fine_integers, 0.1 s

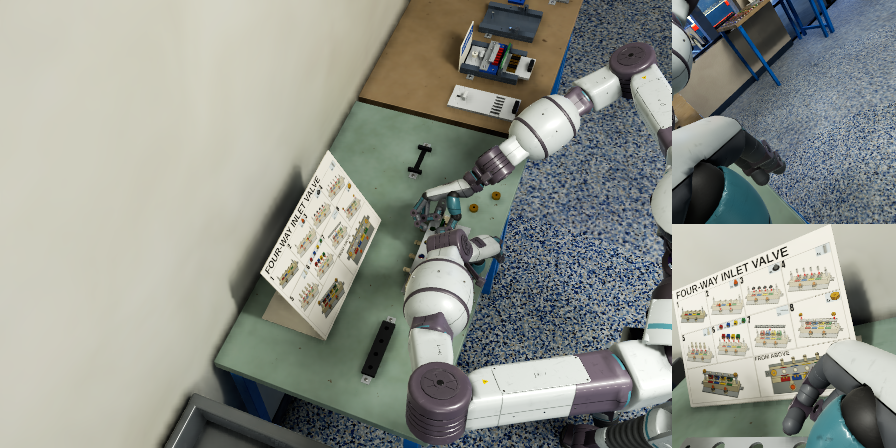R 656 -119 111, -2 80 -60, 100 1 -2, 11, tips 24 35 134, 26 77 136, 9 56 79. L 492 -31 133, 0 -1 -100, 38 92 0, 119, tips 22 14 152, 34 -130 154, 9 -130 155. Base. Camera 334 975 1772, 28 -50 -82, -91 -40 -7
65636,-11912,11081,-16577,-16676,-8087,1077,2352,3530,13373,2647,7743,13571,887,5552,7855,49195,-3147,13292,6105,30768,-80,11900,2180,1406,15175,3385,-12993,15364,880,-13016,15453,0,0,0

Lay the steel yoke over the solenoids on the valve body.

65638,-11913,10880,-16580,-16682,-8092,0,2652,4630,12973,2820,6780,13090,890,5471,7915,49144,-3150,13304,6106,30766,-80,11900,2183,1337,15226,3393,-12942,15382,874,-13010,15447,-3,1,1
